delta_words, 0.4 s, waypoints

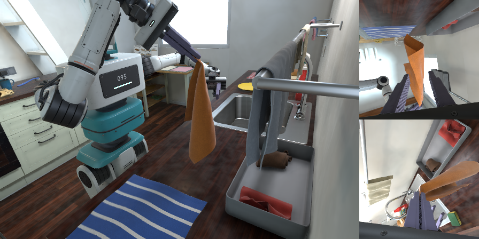R 39 104 627, 72 66 20, -69 71 14, 2. L 112 304 834, -19 9 -98, 98 0 -19, 45. Base. Camera 1444, -3 44 90, 100 6 0

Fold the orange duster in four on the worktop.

R right 0 tipaway 0 open 1 B500500500
